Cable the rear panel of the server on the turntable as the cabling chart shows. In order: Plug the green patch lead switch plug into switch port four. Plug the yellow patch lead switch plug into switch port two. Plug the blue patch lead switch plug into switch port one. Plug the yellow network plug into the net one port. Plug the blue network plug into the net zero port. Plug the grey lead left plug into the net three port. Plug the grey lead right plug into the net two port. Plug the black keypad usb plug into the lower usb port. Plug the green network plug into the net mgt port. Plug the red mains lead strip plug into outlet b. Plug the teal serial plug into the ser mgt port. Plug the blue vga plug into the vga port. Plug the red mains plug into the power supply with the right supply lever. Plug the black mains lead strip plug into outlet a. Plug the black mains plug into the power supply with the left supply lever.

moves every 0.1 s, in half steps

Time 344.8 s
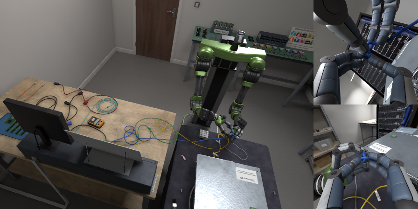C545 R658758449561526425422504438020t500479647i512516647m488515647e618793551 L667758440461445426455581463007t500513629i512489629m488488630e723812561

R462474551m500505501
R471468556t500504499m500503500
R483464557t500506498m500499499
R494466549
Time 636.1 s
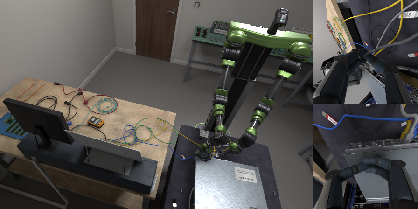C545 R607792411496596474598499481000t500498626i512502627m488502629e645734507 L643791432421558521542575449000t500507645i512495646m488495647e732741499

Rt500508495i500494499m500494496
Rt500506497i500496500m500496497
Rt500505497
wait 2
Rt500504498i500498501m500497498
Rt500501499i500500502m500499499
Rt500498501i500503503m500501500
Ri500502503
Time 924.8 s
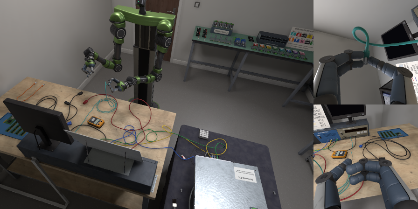C545 R364747578469542415406500534003t500458645i512479603m488478603e418780669 L424739541421453461504559420007t500513629i512488630m488489630e525780637

B506545501
B507548501
B507552500
B507555500
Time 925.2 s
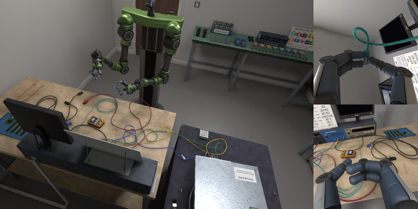C545 R383747570469542415406500534003t500458645i512479603m488478603e437780661 L444739533421453461504560420007t500513629i512488630m488489630e544780629

B508559500
B509561501
B509564500
B509567500
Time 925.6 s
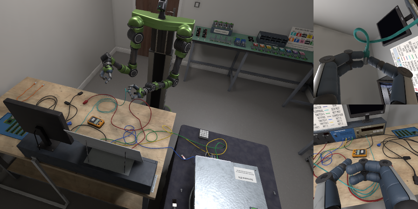C545 R408747560469542415406500534003t500458645i512479603m488478603e462780651 L468739523421453461504560420007t500513629i512488630m488489630e568780619

B509569500
B509571501
B509572501
B510574500
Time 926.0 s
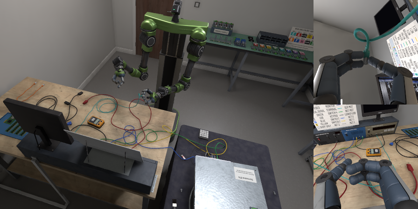C545 R436747548469542415406500534003t500458645i512479603m488478603e490780639 L497739512421453461504559420007t500513629i512488630m488489630e597780608

B510574500
B510575500
B510575501
B510576501
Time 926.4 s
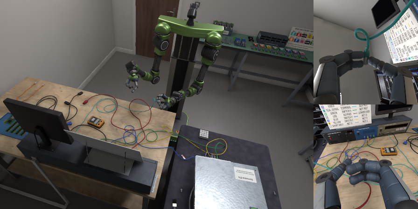C545 R466747536469542415406500534003t500458645i512479603m488478603e520780627 L527739500421453461504560420007t500513629i512488630m488489630e627780596

B510576501
B510575500
B510574500
B510572500
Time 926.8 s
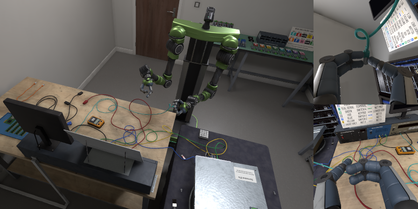C545 R497747524469542415406500534003t500458645i512479603m488478603e551780615 L558739487421453461504560420007t500513629i512488630m488489630e657780584

B510571501
B510569501
B509567500
B509565500
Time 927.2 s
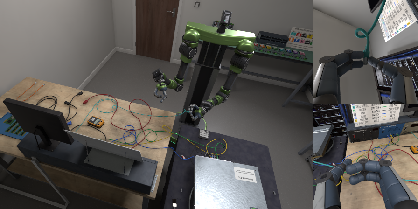C545 R525747512469542415406500534003t500458645i512479603m488478603e579780603 L586739476421453461504560420007t500513629i512488630m488489630e685780573

B508563500
B508559500
B507556500
B507553501
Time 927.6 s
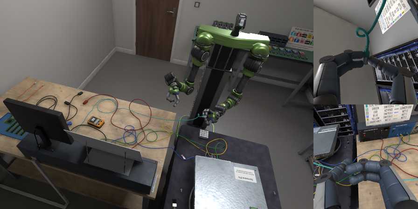C545 R550747503469542415406500534003t500458645i512479603m488478603e603780594 L610739466421453461504560420007t500513629i512488630m488489630e710780563

B507549501
B506545500
B505542500
B505538500
